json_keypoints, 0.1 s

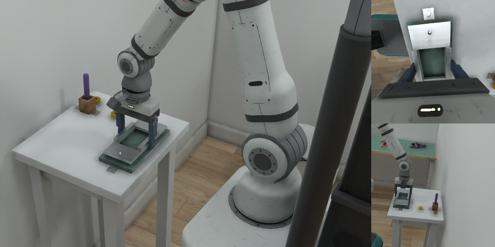R 437 0 36, 0 0 -100, 99 10 0, 84. Base. Camera -211 815 803, 43 -70 -57, -83 -55 5
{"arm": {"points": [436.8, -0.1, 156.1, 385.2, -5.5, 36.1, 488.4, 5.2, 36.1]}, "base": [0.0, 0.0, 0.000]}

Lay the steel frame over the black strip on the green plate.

{"arm": {"points": [437.3, 1.0, 151.9, 390.8, -3.9, 31.9, 484.0, 5.7, 31.9]}}
